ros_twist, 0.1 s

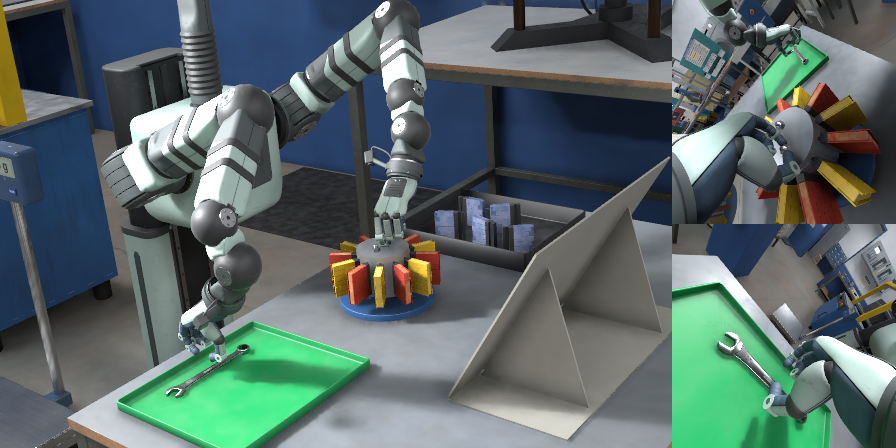R 355 -365 30, 1 1 -100, -100 4 -1, 15, tips 14 20 91, 14 59 91, 6 37 62, -8 34 55. L 459 7 101, 0 1 -100, -22 98 1, 1, tips 15 -30 89, 15 -53 91, 6 -36 58, -8 -34 52. Base. Camera 1416 -1276 784, -60 71 -37, 79 61 -9

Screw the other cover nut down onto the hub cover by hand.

right_twist: {linear: {x: 0.000, y: 0.000, z: 0.000}, angular: {x: 0.00, y: 0.00, z: 0.00}}
right_gripper: {position: 0.015}
right_thumb: {thumb_x: 0.000, thumb_y: 0.000, thumb_z: 0.000}
right_index: {index_x: 0.000, index_y: 0.000, index_z: 0.000}
right_middle: {middle_x: 0.000, middle_y: 0.000, middle_z: 0.000}
right_ring: {ring_x: 0.000, ring_y: 0.000, ring_z: 0.000}
left_twist: {linear: {x: 0.006, y: -0.010, z: 0.000}, angular: {x: 0.02, y: -0.04, z: -2.01}}
left_gripper: {position: 0.000}
left_thumb: {thumb_x: 0.000, thumb_y: 0.000, thumb_z: 0.000}
left_index: {index_x: 0.000, index_y: 0.000, index_z: 0.000}
left_middle: {middle_x: 0.000, middle_y: 0.000, middle_z: 0.000}
left_ring: {ring_x: 0.000, ring_y: 0.000, ring_z: 0.000}
cmd_vel: {linear: {x: 0.000, y: 0.000}, angular: {z: 0.00}}
